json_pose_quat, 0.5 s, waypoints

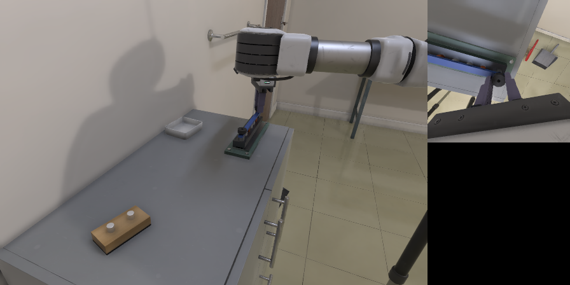R 692 -160 78, 0 0 -100, 66 -75 0, 26. Base. Camera 322 676 419, 49 -73 -48, -82 -57 3
{"arm": {"position": [0.692, -0.160, 0.078], "rotation": [0.000, -0.935, -0.354, 0.000], "gripper": 0.026}, "base": [0.000, 0.000, 0.000]}

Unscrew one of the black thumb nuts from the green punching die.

{"arm": {"rotation": [0.000, -0.566, -0.824, 0.000], "gripper": 0.000}}
